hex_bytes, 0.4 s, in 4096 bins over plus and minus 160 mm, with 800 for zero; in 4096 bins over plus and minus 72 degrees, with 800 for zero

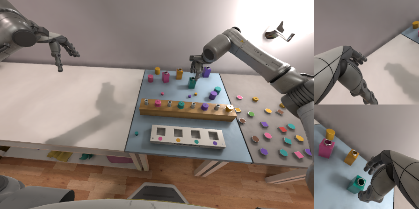R 217 442 590, 0 100 -1, 1 1 100, 57, tips 13 14 134, 26 88 135, 6 87 135, -11 43 71. L -397 306 508, 0 100 0, -7 0 -100, 104, tips 9 10 133, 25 -112 135, 6 -113 135, -11 -113 131. Base. Camera 538, 0 77 64, 100 0 0

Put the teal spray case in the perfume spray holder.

80A80D8188008008007078008008008008008008008008008008008008018007F9800800800000800800800800800800800800800800800800800800800
